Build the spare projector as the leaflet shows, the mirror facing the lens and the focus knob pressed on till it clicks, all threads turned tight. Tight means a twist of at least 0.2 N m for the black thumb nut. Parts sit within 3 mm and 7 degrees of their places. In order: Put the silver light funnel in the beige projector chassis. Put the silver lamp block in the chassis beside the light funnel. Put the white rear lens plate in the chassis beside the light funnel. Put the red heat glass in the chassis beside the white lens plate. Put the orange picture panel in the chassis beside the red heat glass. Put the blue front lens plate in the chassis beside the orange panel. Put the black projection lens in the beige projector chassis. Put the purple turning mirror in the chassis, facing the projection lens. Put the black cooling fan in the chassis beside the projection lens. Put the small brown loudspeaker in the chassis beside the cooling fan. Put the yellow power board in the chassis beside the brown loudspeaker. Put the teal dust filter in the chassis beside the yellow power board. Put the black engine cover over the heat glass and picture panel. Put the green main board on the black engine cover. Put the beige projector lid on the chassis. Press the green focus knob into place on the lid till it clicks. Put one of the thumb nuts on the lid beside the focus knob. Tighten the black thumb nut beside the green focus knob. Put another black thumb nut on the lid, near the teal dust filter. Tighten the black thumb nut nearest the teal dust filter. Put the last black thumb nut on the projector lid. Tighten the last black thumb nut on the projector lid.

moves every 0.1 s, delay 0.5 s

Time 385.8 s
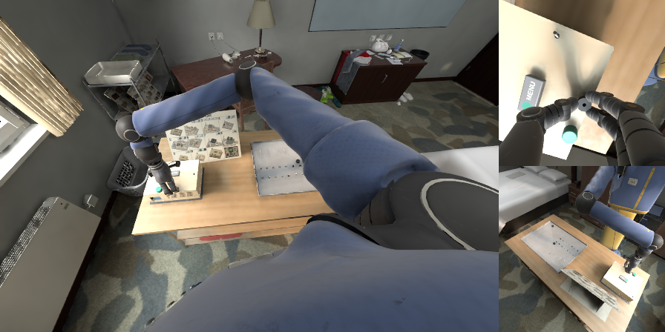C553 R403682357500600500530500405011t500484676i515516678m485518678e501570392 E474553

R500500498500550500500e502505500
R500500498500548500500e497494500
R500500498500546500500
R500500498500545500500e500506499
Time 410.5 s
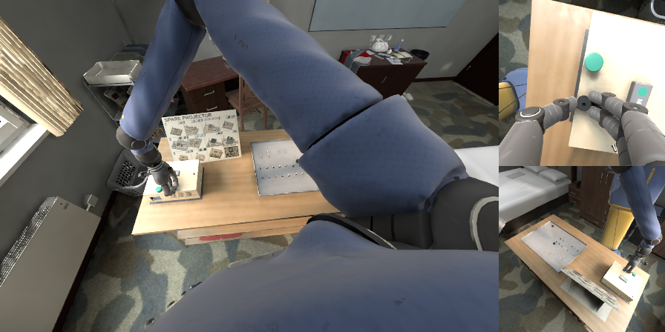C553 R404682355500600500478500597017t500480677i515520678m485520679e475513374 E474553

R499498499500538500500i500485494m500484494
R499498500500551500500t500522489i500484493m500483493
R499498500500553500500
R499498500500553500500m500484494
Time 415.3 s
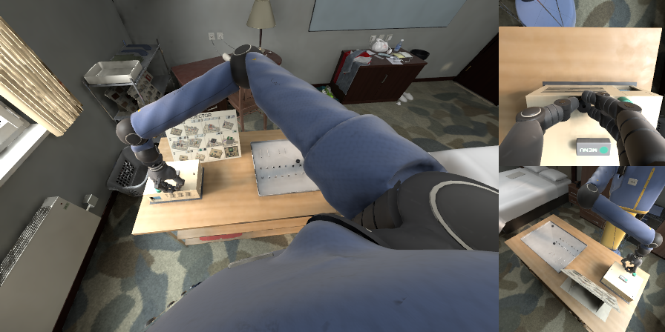C553 R404682355500600500400500495009t500483676i515509675m485521678e498558392 E474553

Rt500497500i500504500m500503500
Rt500496500i500506500m500504500
Rt500490500i500519501m500510500
Rt500488500i500523502m500511500
Rt500488501i500525503m500510501
Rt500496501i500512502m500501501
Rt500501500i500501501m500496500
Rt500503500i500495500m500494500
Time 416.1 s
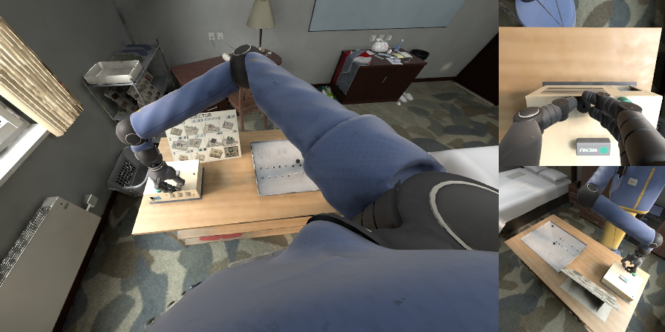C553 R405682355500600500400500496015t500479676i515510675m485524677e498558392 E474553

Ri500495500
hold
R500498499
R500492499e499494500
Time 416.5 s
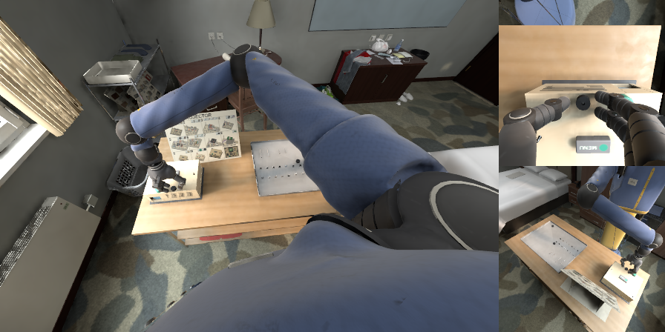C553 R404682356500600500400500496043t500468677i515533678m485533678e498557392 E474553

R500484499e500487502
R501474499500499500500
R506468500500497500500e504461501
R519475506500490500500e514460504
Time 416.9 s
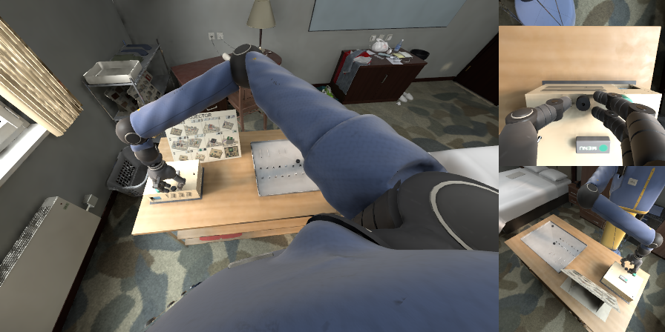C553 R404682356500600500400500496035t500470676i515529678m485528678e498557392 E474553

R534489512500482499500e528475509
R549502517499476499500e544491514
R556505521500472500500e553498515
R560508522500469500500e561503515
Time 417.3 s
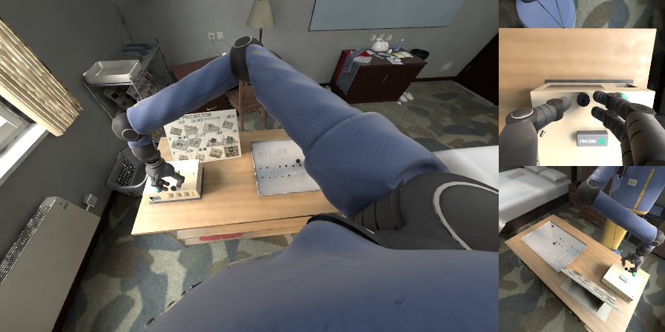C553 R405675356500600500400500496035t500470676i515528678m485528678e499552392 E474553

R561507522500468499500e561500512
R562507522500468499500e559494508
R562506521500468499500
R563506522500468499500
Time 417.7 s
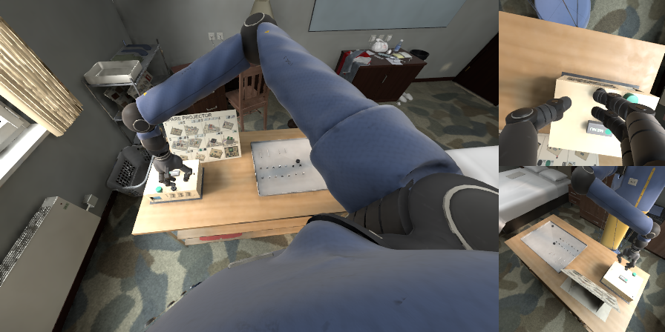C553 R421671362500600500405500468035t500470676i515528678m485528678e516541398 E474553

R563507522500468499500e562495500
R563507523500468500500e560494496
R562507522500468500500e561494494
R562507522500468499500e561496492
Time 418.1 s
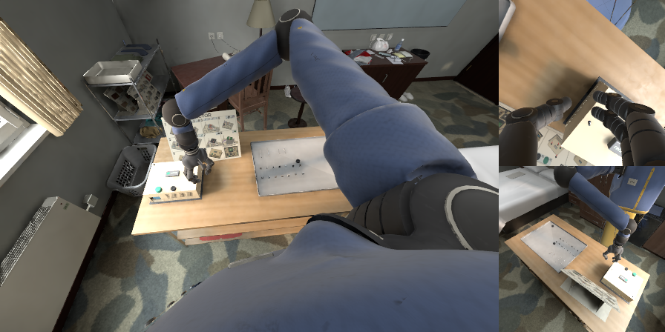C553 R446674371499600500429499429035t500470676i515528678m485528678e540538401 E474553

R562506522501467499500e560497489
R562507522501467499500e561498486
R562507522500468500500e560498483
R563507522500468500500e558498481
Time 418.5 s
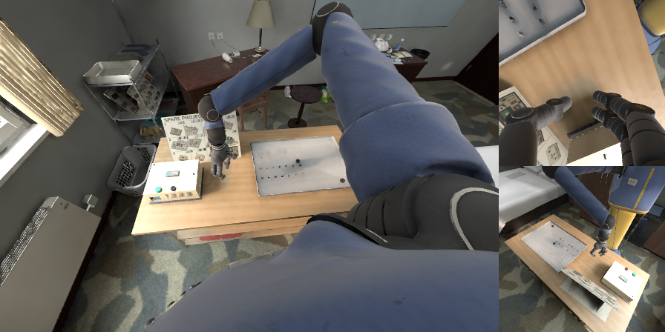C553 R469677379499600500463499407035t500470676i515528678m485528678e560536400 E474553

R563507522500468499500e555499480
R562506522501468499500e552500478
R562507522501468499500e548501477
R560506521501468500500e545501476
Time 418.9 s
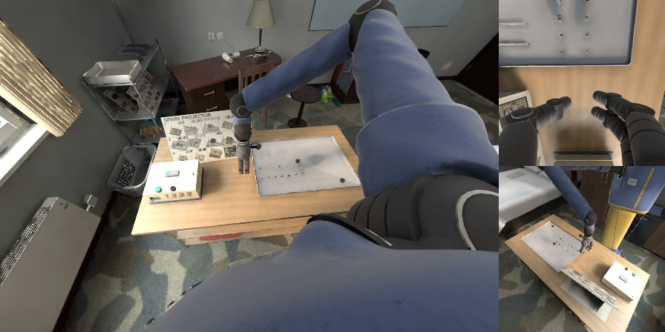C553 R498681390499600500515500401035t500470676i515528678m485528678e591533394 E474553

R558506521500469500500e545506475
R557506520500470500500e550522471
R558506521501470499500e554535466
R557506519501471499500e550537465
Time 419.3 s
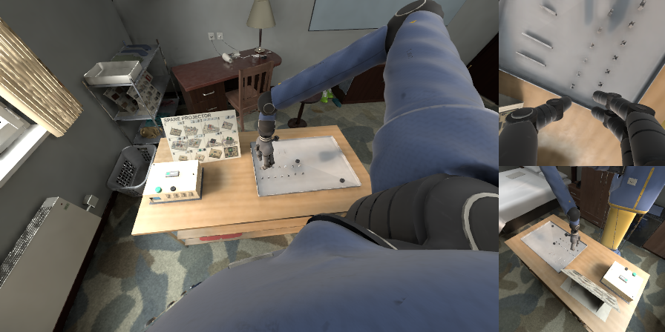C553 R524685400499600500558500418035t500470676i515528678m485528678e613533384 E474553

R552506517501474499500e540533469
R543504515501478500500e529526476
R534503512501482500500e519515483
R524501508501487499500e510506491
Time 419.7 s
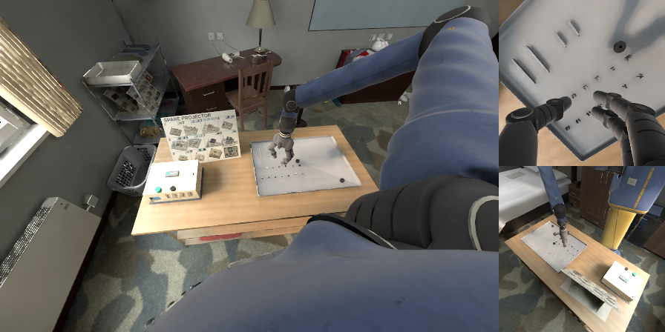C553 R548688409499600499587500451035t500470676i515528678m485528678e633541372 E474553

R514500505501491499500
R507499502
hold
R500498499500500500500
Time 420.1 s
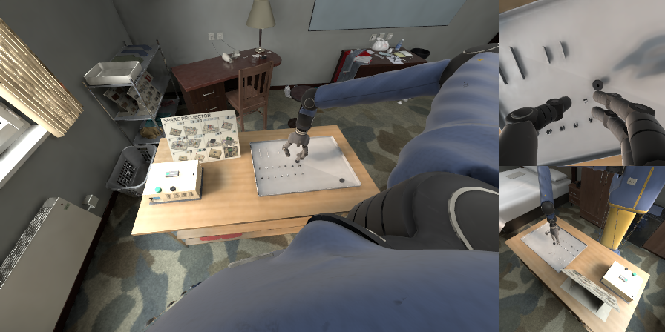C553 R569691416499600499599501485035t500470676i515528678m485528678e646551360 E474553

hold
hold
hold
hold
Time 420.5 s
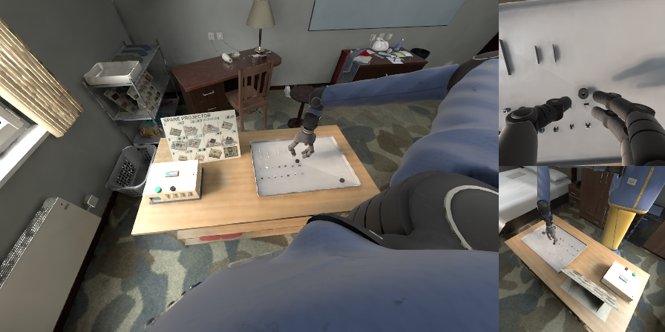C553 R575691418500600500600500495035t500470676i515528678m485528678e648551359 E474553

hold
R499498499
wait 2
Rm500499500
R499503498t500502500i500498500m500498500
R499509498t500505499i500496499m500496499
R499518497500499500500t500502500i500499500m500498500
R499523497t500499500m500501500
R499522498e495516504
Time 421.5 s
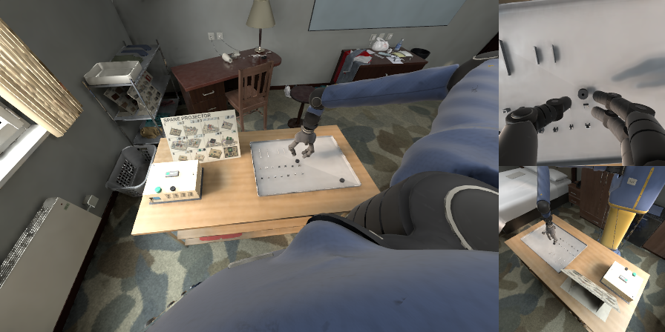C553 R575691418500600500600500496035t500470676i515528678m485528678e648551359 E474553

R499518498501500500500
R500513498
R500507499
hold
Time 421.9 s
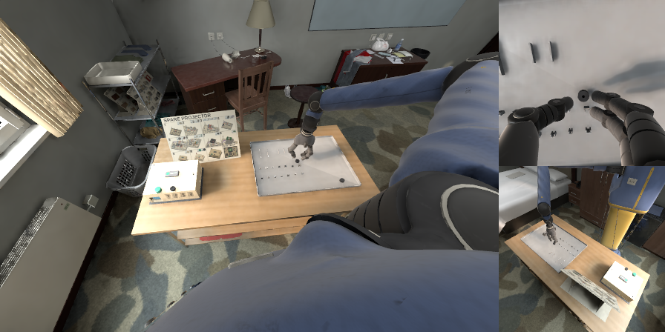C553 R574697418500600499600500496029t500474676i515526678m485525678e646552360 E474553

hold
R499498499
hold
hold
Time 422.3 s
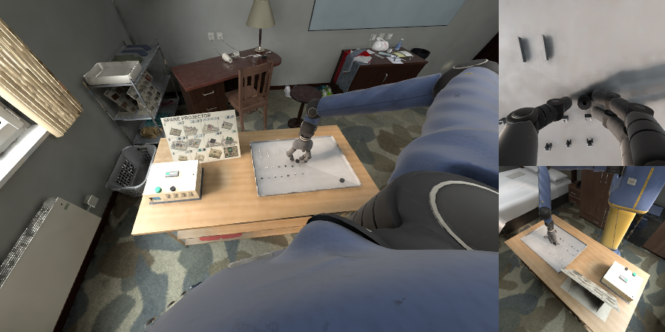C553 R574705418500600500600500496033t500471676i515527678m485527678e644557362 E474553

Rt500504500i500496500m500495500
hold
Rt500504500i500495500m500495500
Rt500504500i500495500m500495500
Rt500504500i500496500m500495500
Rt500504500i500496500m500495500
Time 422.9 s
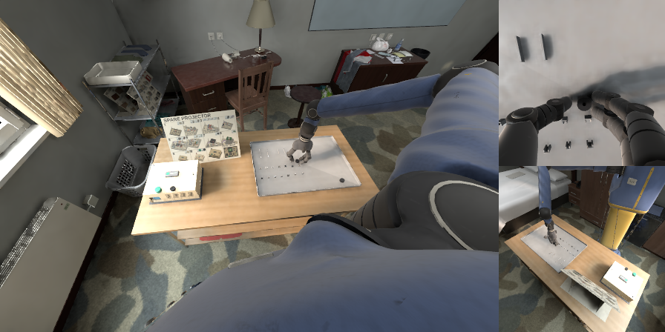C553 R574705418500600500600500496033t500471676i515527678m485527678e645557362 E474553

Rt500504500i500495500m500495500
Rt500499500m500495500
Rt500503499i500498499m500497499
Rt500512495i500492496m500491496
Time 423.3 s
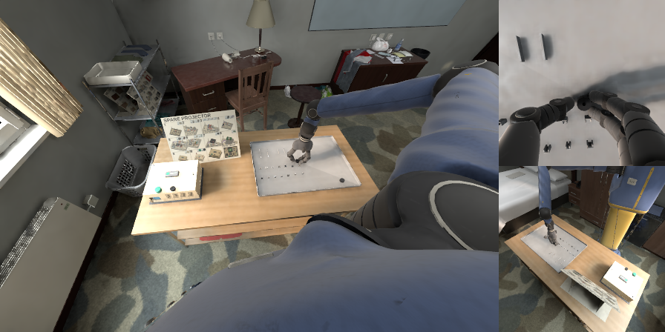C553 R574705418500600500600500496020t500477676i515520678m485520678e645557362 E474553

Rt500522491i500486494m500486494
Rt500523490i500483493m500484493
R500495499
R500489498i500482493
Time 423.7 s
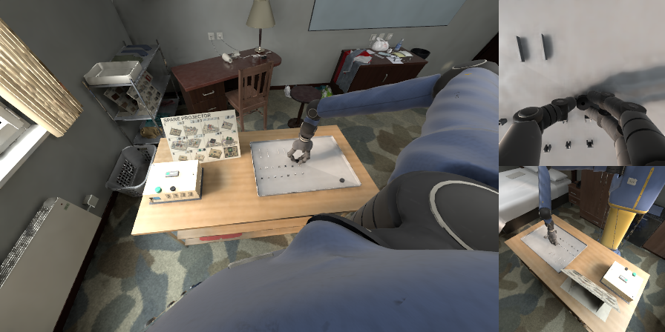C553 R574705418500600500600500496017t500478677i515517678m485517679e645557362 E474553

R497480498500499499500
R491473496500498499500m500487495
R479473494500494500500
R464481489500490500500
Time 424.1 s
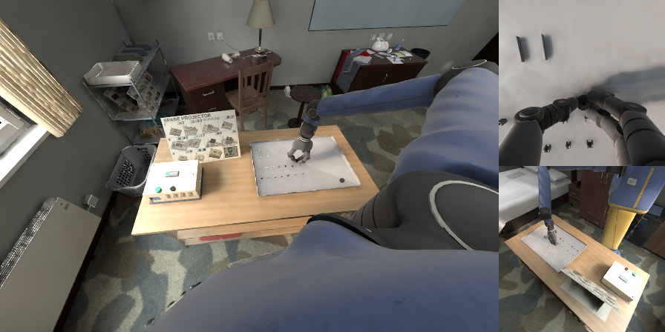C553 R574705418500600500600500496011t500482675i515517677m485514677e645557362 E474553

R451489485500486500500e475496523
R441490484500483500500e468497528
R437489483499482500500e462498531
R436489481499481500500e461498530
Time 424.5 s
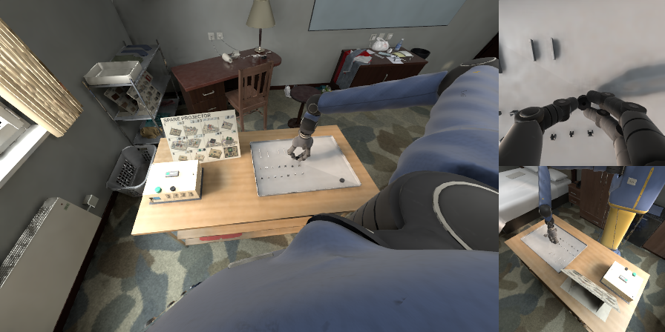C553 R570696417500600501600500500010t500483675i515517677m485514677e646555361 E474553

R437489481500481500500
R437488481500481500500
R437489480500482500500
R436489481500482500500e450498527
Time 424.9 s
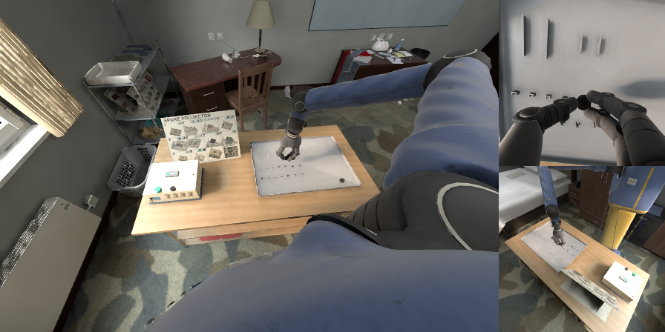C553 R548691411500600500597500523011t500483675i515517677m485514677e634553371 E474553

R437490481500482500500e446494527
R436489482499481500500
R436488481499481500500
R436488481500482500500
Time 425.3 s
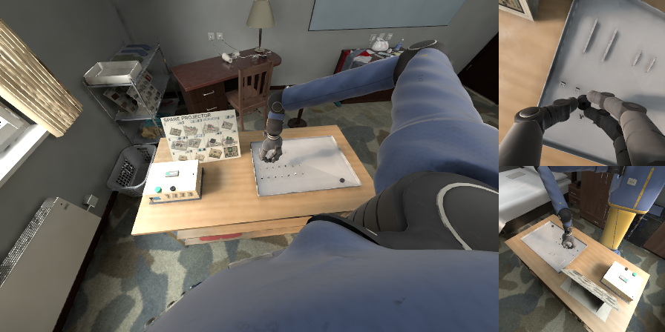C553 R522687404500600501588500548011t500483675i515517677m485514677e615552384 E474553

R437489481500482501500
R437489482500481501500e442496513
R437489482500481500500e438493510
R436488481500482500500e435494507
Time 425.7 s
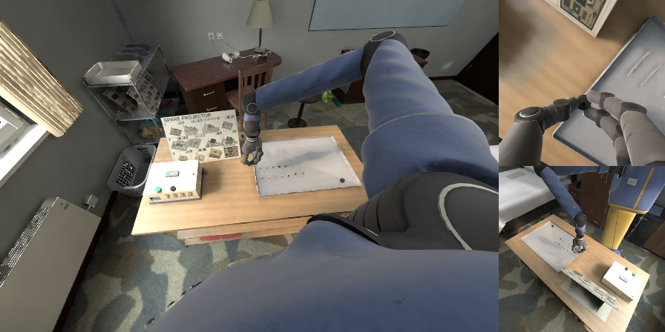C553 R499684397501600500574500568011t500483675i515517677m485514677e598550392 E474553

R437491481500482500500e439498504
R437487483500482501500e441494501
R442491482500483501500
R448490483500485501500
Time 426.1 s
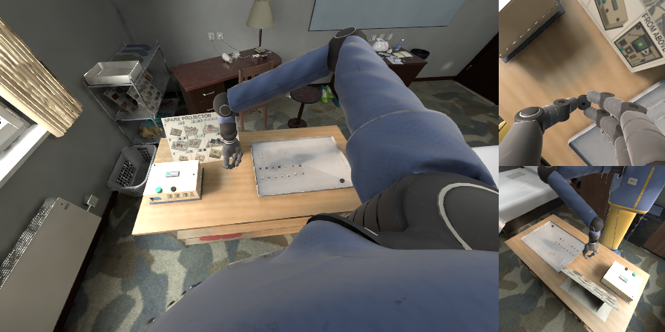C553 R469681390500600500550500587011t500483675i515517677m485514677e566549400 E474553

R457492486500487501500
R465493489500489500500
R474495492500492500500
R483496495501495501500
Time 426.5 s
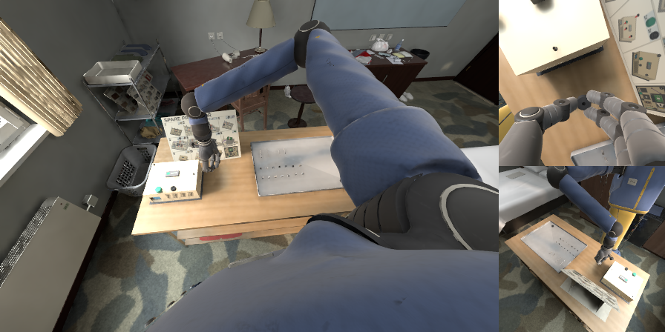C553 R447677384500600500529500596011t500483675i515517677m485514677e546546401 E474553

R491497496
hold
R499499498500500500500
R500499499
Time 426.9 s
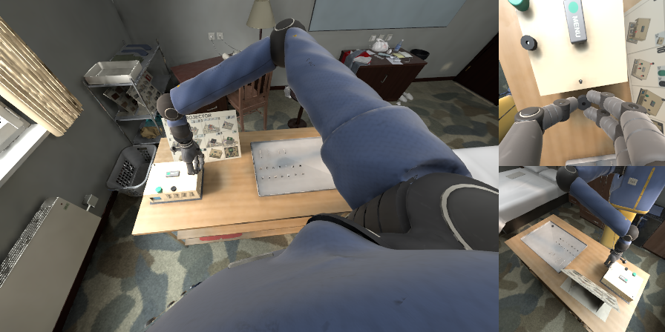C553 R429674379500600500511500599011t500483675i515517677m485514677e525545399 E474553

hold
hold
hold
hold
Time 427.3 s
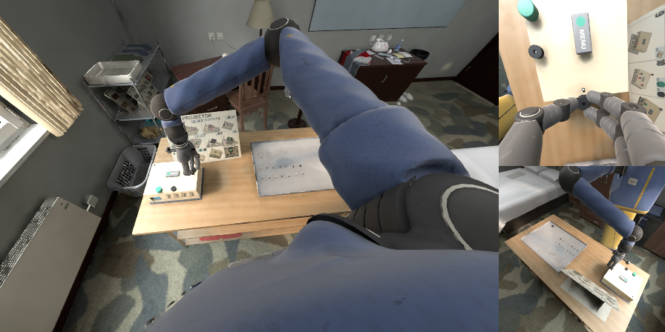C553 R427674378500600500509500600011t500483675i515517677m485514677e524544399 E474553

hold
Ri500481492
R500499499
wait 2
R500499498
hold
R499500498
R496504499
R493508499500500499500
R493511499
R494511499
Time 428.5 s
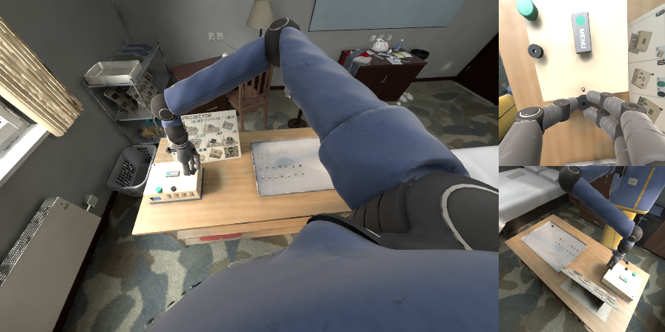C553 R427674378500600500509500600011t500483675i515517677m485514677e524545399 E474553

R497509499
R499506499
R500504499
R500505498
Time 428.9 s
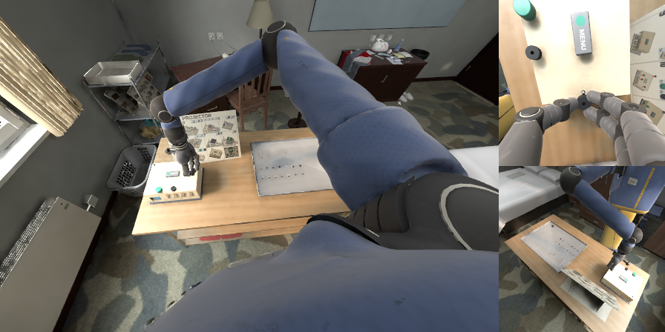C553 R425676378500600500509500600011t500483675i515517677m485514677e522546399 E474553

hold
hold
hold
hold
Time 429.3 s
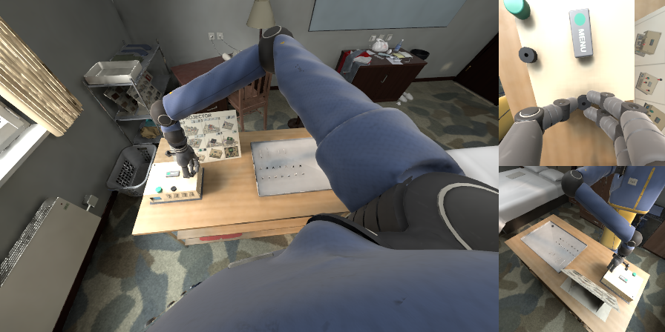C553 R425680378500600500509500600011t500483675i515517677m485514677e520549398 E474553

R500500498500520500500
R499501498500541500500
R499502498500551500500e504518501
R499502498500551500500
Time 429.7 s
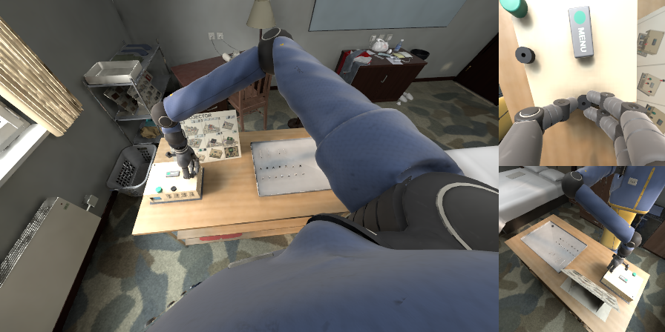C553 R425682378500600500509500600011t500482675i515517677m485514677e520550398 E474553

R499501498500551500500
R499501498500551500500
R499501497500551500500
R499501497501551500500
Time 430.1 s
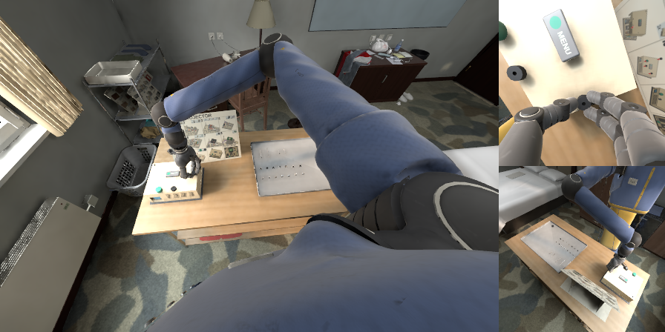C553 R424681378500600500552500586011t500482675i515517677m485514677e521553399 E474553

R499501498501552500500
R500501498500552500500
R500501498500551500500e503517498
R500501498500551500500
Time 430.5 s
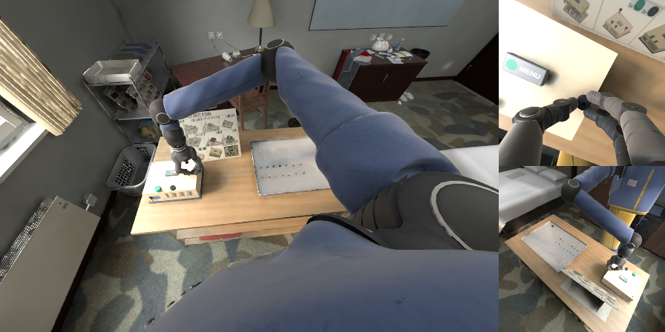C553 R424679378500600500595500530010t500482675i515517677m485514677e523558399 E474553

R499501497500552500500
R500501497501552501500
R500501497501551500500e504513499
R500501497500551500500
